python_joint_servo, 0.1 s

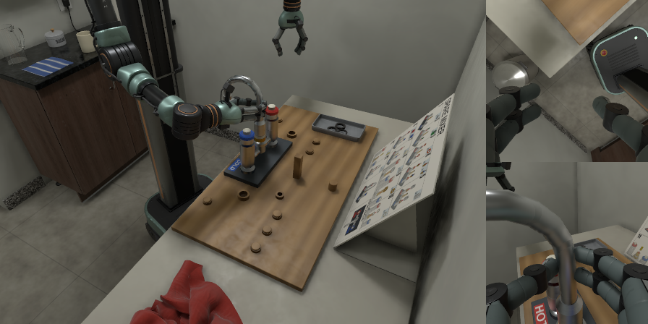R joints 14 3 71 83 -86 -5, 504 -32 220, 7 98 -19, 100 -7 0, 13, tips 0 -16 144, 12 14 146, -12 14 145. L joints -22 52 133 47 -97 94, 302 339 213, -1 0 -100, -48 -88 0, 52, tips 0 35 146, 12 -34 147, -12 -34 147. Torso joints 930. Base. Camera 1106 -640 717, -57 52 -64, 69 73 -3
right.servo_j([0.236, 0.054, 1.238, 1.442, -1.499, -0.082])
right.gripper.move(0.013)
right.move_thumb(0.000, -0.016, 0.144)
right.move_index(0.012, 0.014, 0.146)
right.move_middle(-0.012, 0.014, 0.145)
left.servo_j([-0.392, 0.902, 2.320, 0.816, -1.686, 1.639])
left.gripper.move(0.052)
left.move_thumb(0.000, 0.035, 0.146)
left.move_index(0.012, -0.034, 0.147)
left.move_middle(-0.012, -0.034, 0.147)
torso.move(0.930)
base.move(0.000, 0.000, 0.000)

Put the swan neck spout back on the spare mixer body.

right.servo_j([0.233, 0.058, 1.247, 1.450, -1.501, -0.079])
right.gripper.move(0.000)
right.move_thumb(0.000, -0.014, 0.143)
right.move_index(0.012, 0.013, 0.145)
right.move_middle(-0.012, 0.013, 0.145)
left.servo_j([-0.396, 0.903, 2.321, 0.814, -1.683, 1.640])
left.move_middle(-0.012, -0.034, 0.146)
